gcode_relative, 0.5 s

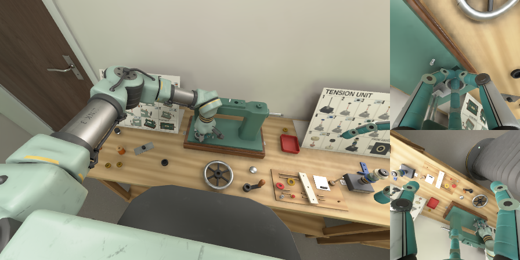R 304 -351 398, 0 0 -100, 0 100 0, 142, tips 0 -82 147, 71 41 147, -71 41 147. L 536 47 79, 6 6 -100, -99 15 -5, 1, tips 0 7 145, 6 -4 145, -10 -5 146. Base. Head 10 52. Camera 101 10 692, 61 11 -79, 17 -99 0

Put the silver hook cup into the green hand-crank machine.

T2 G91 G1 X0.6 Y1.4 Z-4.7 A0.0 B0.0 C0.0 S0.0
T2 M100 (thumb) -1.0 1.5 0.5
